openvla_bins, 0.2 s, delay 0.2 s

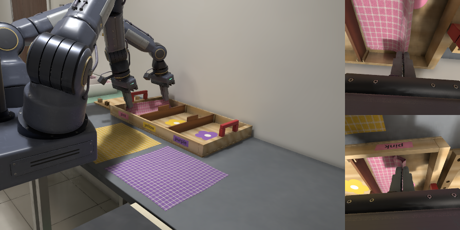R -180 -44 1210, 15 85 50, -71 -26 66, 2. L -32 -81 1356, 14 85 50, -71 -26 66, 2. Base. Camera 1192, 6 -95 -31

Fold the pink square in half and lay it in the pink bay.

120 134 137 128 128 128 0 120 134 138 128 128 128 0 128 128 128
